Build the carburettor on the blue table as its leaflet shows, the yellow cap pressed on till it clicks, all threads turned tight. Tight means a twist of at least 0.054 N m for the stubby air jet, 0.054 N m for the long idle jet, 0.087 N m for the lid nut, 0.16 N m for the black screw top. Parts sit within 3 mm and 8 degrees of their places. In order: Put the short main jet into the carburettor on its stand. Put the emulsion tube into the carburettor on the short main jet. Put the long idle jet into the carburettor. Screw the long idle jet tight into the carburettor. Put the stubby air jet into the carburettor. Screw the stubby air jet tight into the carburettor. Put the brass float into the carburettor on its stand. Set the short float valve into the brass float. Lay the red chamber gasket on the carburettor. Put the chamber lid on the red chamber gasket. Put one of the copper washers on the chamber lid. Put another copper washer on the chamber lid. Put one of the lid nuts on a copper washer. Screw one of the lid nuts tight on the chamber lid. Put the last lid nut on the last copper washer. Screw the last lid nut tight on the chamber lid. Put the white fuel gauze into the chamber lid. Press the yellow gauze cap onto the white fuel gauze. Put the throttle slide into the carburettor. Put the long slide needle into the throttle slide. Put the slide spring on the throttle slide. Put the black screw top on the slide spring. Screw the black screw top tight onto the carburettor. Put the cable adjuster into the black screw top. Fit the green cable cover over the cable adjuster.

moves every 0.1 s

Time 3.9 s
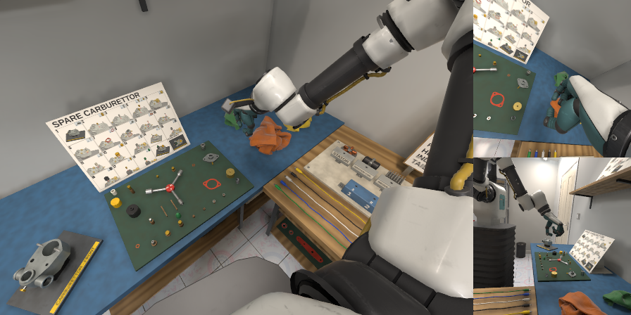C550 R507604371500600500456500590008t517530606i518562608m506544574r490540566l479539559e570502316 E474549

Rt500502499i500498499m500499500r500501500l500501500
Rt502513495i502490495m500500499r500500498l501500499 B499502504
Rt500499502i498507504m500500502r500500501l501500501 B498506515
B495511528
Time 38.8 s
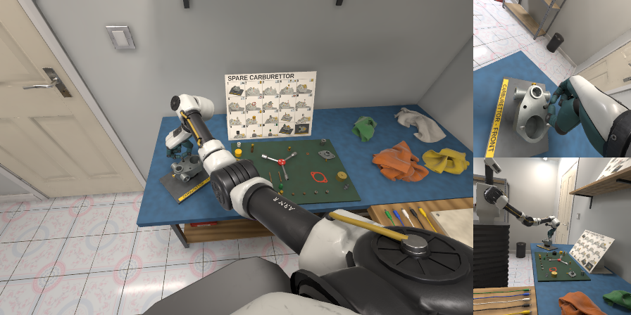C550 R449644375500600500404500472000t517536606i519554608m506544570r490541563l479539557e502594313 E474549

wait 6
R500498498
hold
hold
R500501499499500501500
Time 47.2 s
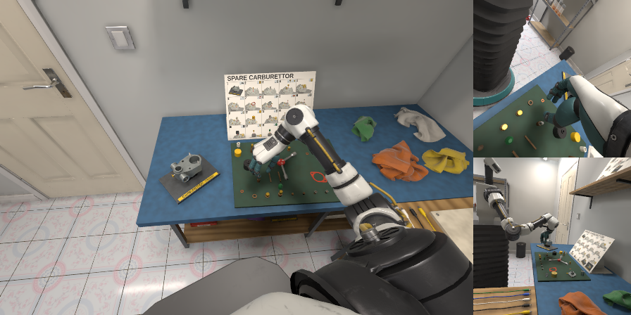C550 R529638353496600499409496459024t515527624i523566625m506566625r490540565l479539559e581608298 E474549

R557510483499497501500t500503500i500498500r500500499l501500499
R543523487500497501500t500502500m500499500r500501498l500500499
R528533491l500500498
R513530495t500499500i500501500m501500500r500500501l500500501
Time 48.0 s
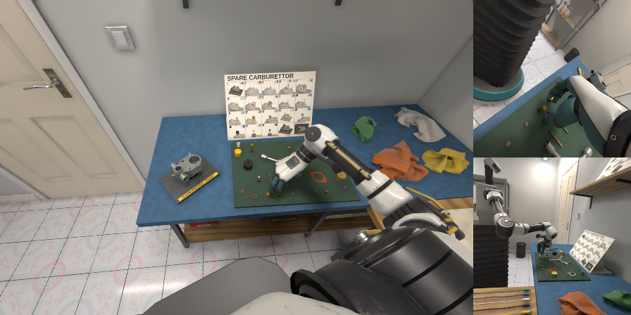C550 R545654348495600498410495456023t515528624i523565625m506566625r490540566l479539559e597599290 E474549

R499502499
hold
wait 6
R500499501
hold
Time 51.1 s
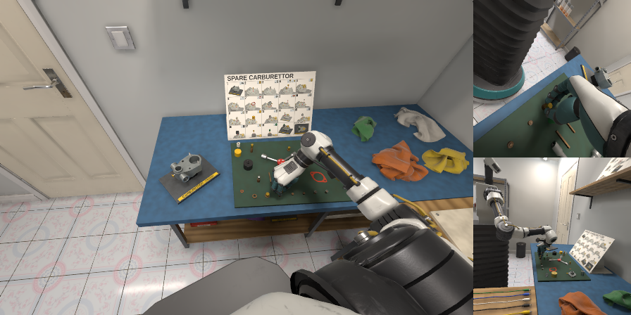C550 R545661349495600498410495456007t515534624i524556626m506555626r490540566l479539559e592605289 E474549

Rt501506499i499496499m500499499r500500498l500500499
Rr500500497l500500497
Ri499497499
Rt500504499r500500497
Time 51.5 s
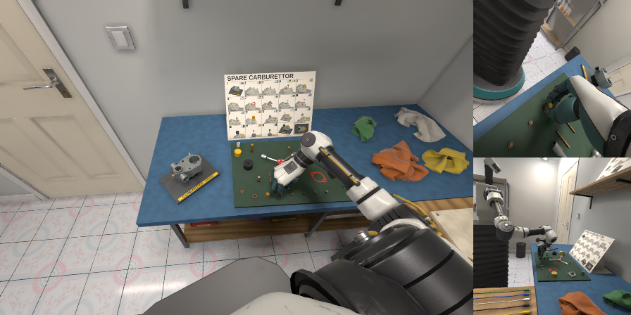C550 R545661349495600498410495456005t515535624i524556626m506555625r490540563l479539557e592605289 E474549

Rr500501498l500501498
hold
R499497499
R499490500
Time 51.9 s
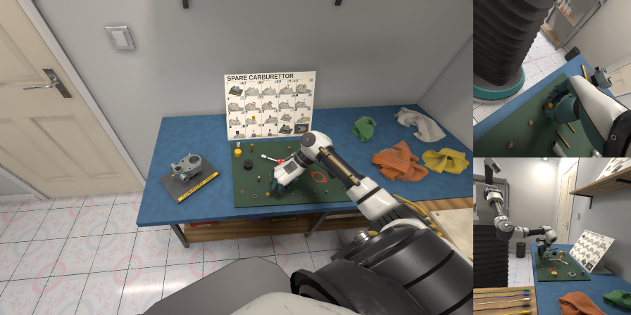C550 R545661349495600498410495456004t515535624i524555626m506555625r490541561l478540555e592604289 E474549

R499484500
R499482500
R499482499
R497472502500501500500
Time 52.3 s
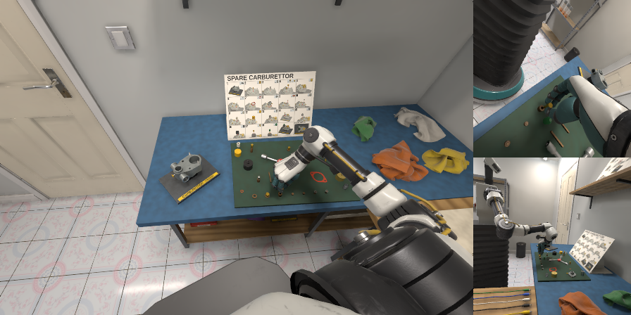C550 R545655349496600498410495456004t515535624i524555626m506555625r490541561l478540555e596600290 E474549

R493460506500503500500
R483453515500506500500
R472454524499510500500
R461466534499514500500
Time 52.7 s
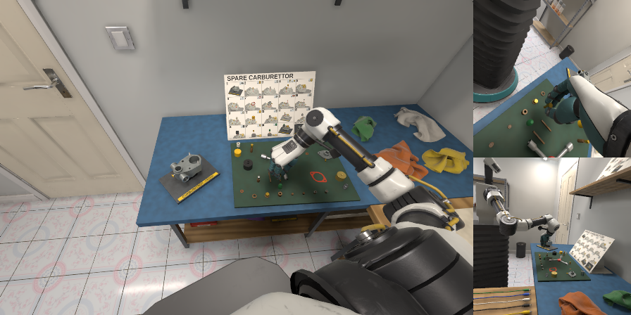C550 R539638355495600498407495463004t515535624i524555626m506555625r490541561l478540555e595596296 E474549

R455480540500517500500
R454491541500518500500
R458497538500516500500
R468499528500512500500
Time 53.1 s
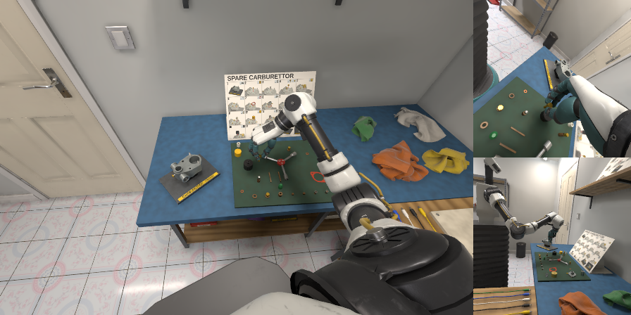C550 R522633371495600498401495486004t515535624i524555626m506555625r490541561l478540555e572607306 E474549

R478499518501508500500
R490499508
hold
hold
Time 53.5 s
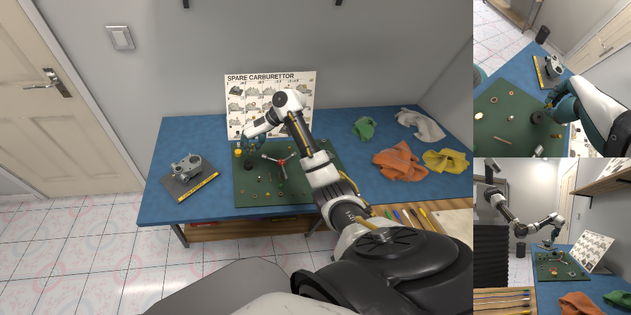C550 R516633376495600499400495493004t515535624i524555626m506555625r490541561l478540555e564609308 E474549

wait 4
R499499498
hold
hold
hold
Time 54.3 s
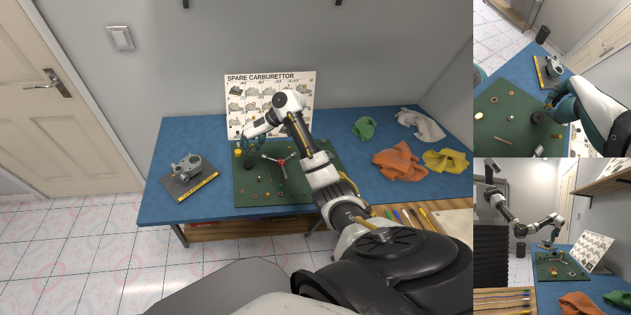C550 R516633376495600500400495493004t515535624i524555626m506555625r490541561l478540555e564609308 E474549

B500504503
Rt502504499r500500499 B499515510
R498498497500501499500 B497530520
B495543529
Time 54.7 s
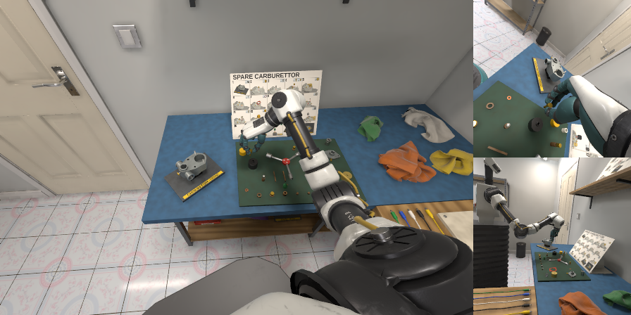C550 R515634375494600499400494494004t515535624i524555626m506555625r490541561l478540555e560609306 E474549

R494496495501500499500 B494551534
B495552534
B496546530
B497534523
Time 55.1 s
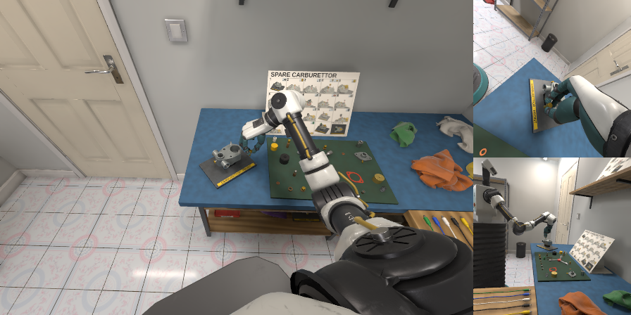C549 R517633376496600500400496494004t515535624i524555626m506555625r490541561l478540555e566609309 E474549

B498518513
hold
hold
hold
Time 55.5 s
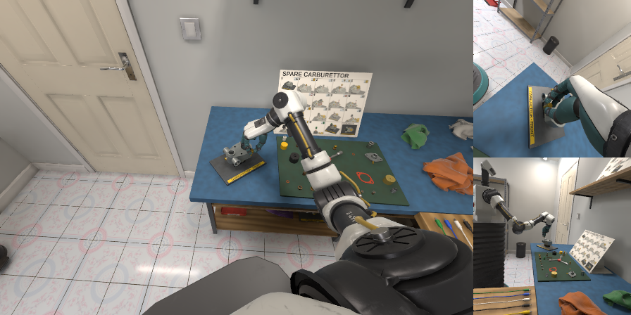C550 R517634376495600500400495494004t515535624i524555626m506555625r490541561l478540555e564609308 E474549

hold
R494496497
hold
hold
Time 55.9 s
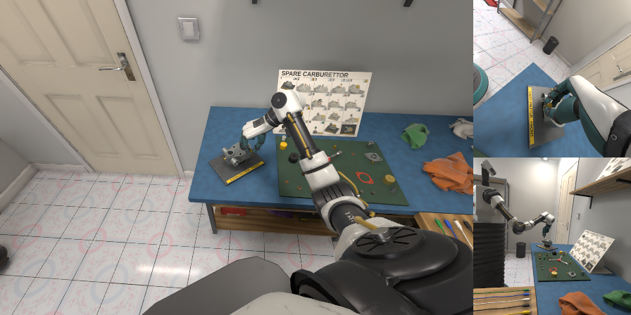C550 R516633376495600500400495494004t515535624i524555626m506555625r490541561l478540555e564609308 E474549

Rt500504499i499496499
hold
hold
R492498505500503500500
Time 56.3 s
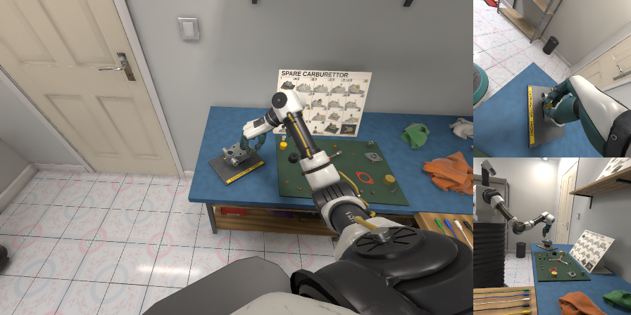C550 R516633376495600500400495494004t515535624i524555626m506555625r490541561l478540555e563609308 E474549

R484498512500506500500
R477501519500509500500
R475504521500509500500
R482508514500507500500
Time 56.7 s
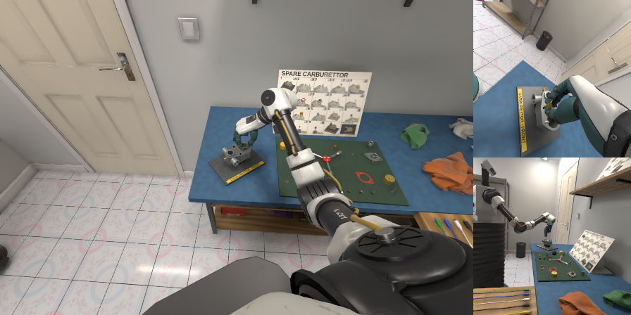C550 R509635383495600500400495504004t515535624i524555626m506555625r490541561l478540555e553609311 E474549

R492509505
R499510500
R500509499
R500506498501500500500
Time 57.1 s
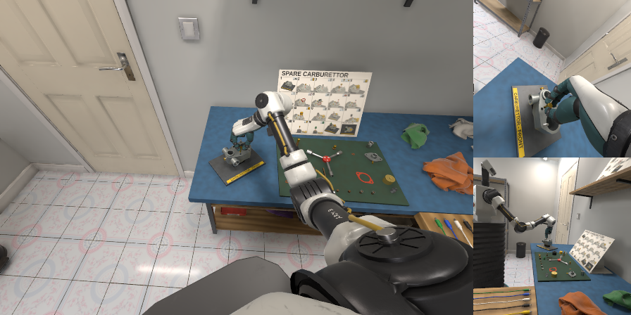C550 R507639385495600500400495507004t515535624i524555626m506555625r490541561l478540555e550610311 E474549

hold
R499498499
hold
hold
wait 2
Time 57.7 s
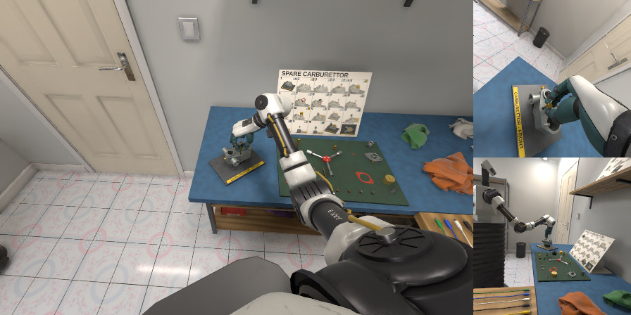C550 R507640385495600500400495507004t515535624i524555626m506555625r490541561l478540555e550610310 E474549

R499500499499500496500
R499501499498500494500
R498500499499500495500
hold
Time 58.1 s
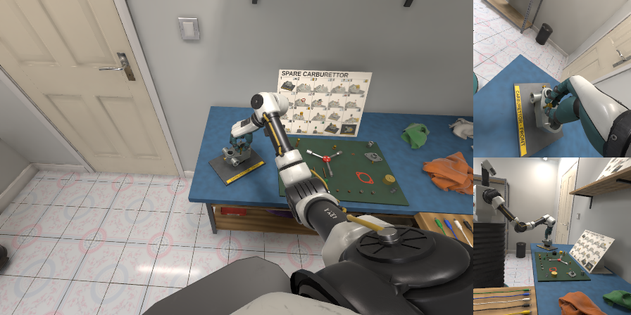C550 R507641385500600499400500507004t515535624i524555626m506555625r490541561l478540555e547610311 E474549

hold
R500498498
hold
hold
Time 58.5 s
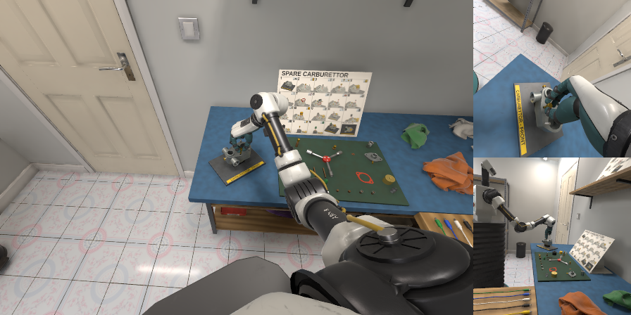C550 R507641385501600499400501507004t515535624i524555626m506555625r490541561l478540555e547610311 E474549

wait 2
R500499498
R500500498
R500501498
R499501499
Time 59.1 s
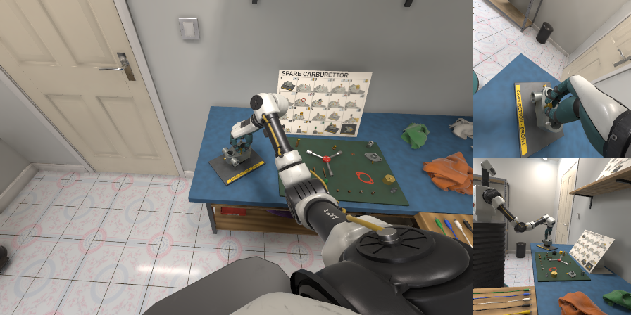C550 R507641384501600499400501507004t515535624i524555626m506555625r490541561l478540555e547610311 E474549

R499501499
R499500499
hold
hold
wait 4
